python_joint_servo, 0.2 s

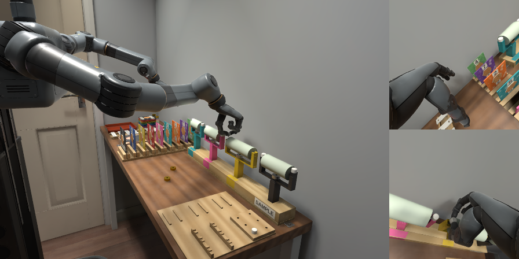R joints 56 42 -60 83 37 -64 61, 717 -145 178, 0 0 -100, 100 -8 0, 2, tips 17 32 107, 25 56 109, 6 45 63, -13 42 57. L joints 55 95 -70 100 -101 37 -150, 565 361 208, 0 0 -100, -100 -2 0, 96, tips 17 13 122, 29 -106 123, 6 -107 125, -18 -107 121. Torso joints 739. Base. Camera 325 -981 476, 28 92 -29, 96 -28 2
right.servo_j([0.973, 0.725, -1.051, 1.441, 0.640, -1.125, 1.070])
right.gripper.move(0.002)
right.move_thumb(0.017, 0.032, 0.107)
right.move_index(0.025, 0.056, 0.109)
right.move_middle(0.006, 0.045, 0.063)
right.move_ring(-0.013, 0.042, 0.057)
left.servo_j([0.962, 1.660, -1.225, 1.745, -1.761, 0.648, -2.621])
left.gripper.move(0.096)
left.move_thumb(0.017, 0.013, 0.122)
left.move_index(0.029, -0.106, 0.123)
left.move_middle(0.006, -0.107, 0.125)
left.move_ring(-0.018, -0.107, 0.121)
torso.move(0.739)
base.move(0.000, 0.000, 0.000)

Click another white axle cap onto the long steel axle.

right.servo_j([0.970, 0.721, -1.053, 1.433, 0.640, -1.114, 1.062])
right.gripper.move(0.000)
right.move_thumb(0.018, 0.039, 0.104)
right.move_index(0.024, 0.048, 0.105)
right.move_ring(-0.013, 0.041, 0.058)
left.servo_j([0.961, 1.660, -1.225, 1.744, -1.760, 0.648, -2.623])
